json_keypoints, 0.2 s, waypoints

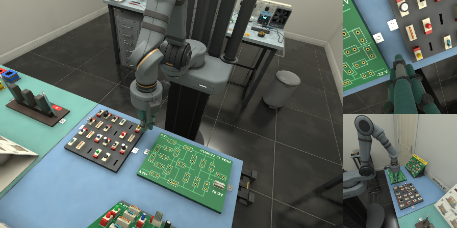R 439 -27 890, 0 -1 -100, 36 -93 1, 19. Base. Camera 843 193 1466, -65 -20 -73, -39 92 9
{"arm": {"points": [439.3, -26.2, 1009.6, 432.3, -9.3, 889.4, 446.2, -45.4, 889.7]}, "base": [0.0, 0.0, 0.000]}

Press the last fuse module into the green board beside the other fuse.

{"arm": {"points": [445.4, 37.9, 1009.6, 444.9, 48.1, 889.6, 446.7, 28.0, 889.6]}, "base": [0.0, -0.1, 0.000]}
